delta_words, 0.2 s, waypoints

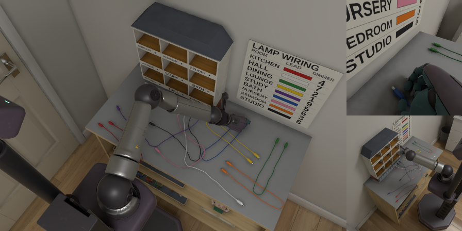R 262 1322 776, 16 87 47, 94 1 -33, 10, tips 17 29 106, 18 65 108, 6 43 74, -10 40 66, -21 39 60. Base. Camera 1327, -4 85 52, 100 5 0

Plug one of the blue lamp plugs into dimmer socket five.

R down 9 away 11 cw 1 close 1t499500500i500500500m500500500r500500500l500500500 B500500500
